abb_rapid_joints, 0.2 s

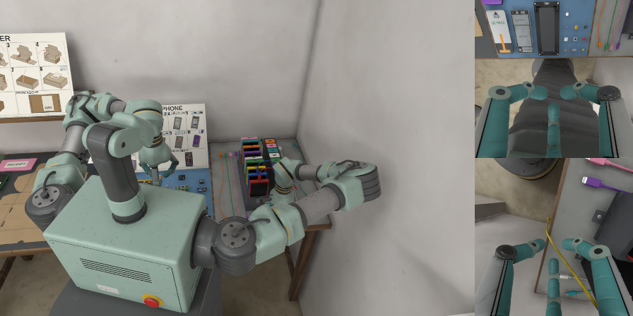R joints 98 52 -126 109 -115 71 -145, 443 -302 64, -1 0 -100, 100 5 -1, 31, tips 0 -24 147, 21 11 147, -21 12 147. L joints 96 24 -69 135 -115 129 26, 303 83 310, 0 0 -100, 74 -67 0, 22, tips 0 19 133, 16 -10 133, -16 -9 133. Torso joints 424. Base. Camera -322 -294 1002, 74 15 -66, 22 -98 2
T_ROB_R: MoveAbsJ [97.9,51.5,-126.2,109.3,-115.0,70.8,-144.9], vmax, fine, tool0;
T_ROB_R: g_MoveTo 31.4;
T_ROB_R: Set_thumb [0.0,-23.8,146.9];
T_ROB_R: Set_index [20.6,11.4,146.7];
T_ROB_R: Set_middle [-20.6,11.6,146.6];
T_ROB_L: MoveAbsJ [96.5,24.1,-68.7,134.8,-114.8,128.6,25.9], vmax, fine, tool0;
T_ROB_L: g_MoveTo 21.8;
T_ROB_L: Set_thumb [0.0,19.1,132.6];
T_ROB_L: Set_index [16.3,-9.6,132.6];
T_ROB_L: Set_middle [-16.1,-9.4,132.9];
Set_torso [423.6];
Set_base [0.0,0.0,0.0];

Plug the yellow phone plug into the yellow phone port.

T_ROB_R: MoveAbsJ [96.6,51.1,-126.1,108.4,-115.5,69.7,-144.5], vmax, fine, tool0;
T_ROB_R: g_MoveTo 31.7;
T_ROB_R: Set_thumb [0.0,-24.0,147.0];
T_ROB_R: Set_index [21.0,11.5,146.9];
T_ROB_R: Set_middle [-21.0,11.7,146.7];
T_ROB_L: g_MoveTo 21.6;
T_ROB_L: Set_index [16.4,-9.6,132.5];
T_ROB_L: Set_middle [-16.2,-9.4,132.8];
Set_base [0.1,0.0,0.0];
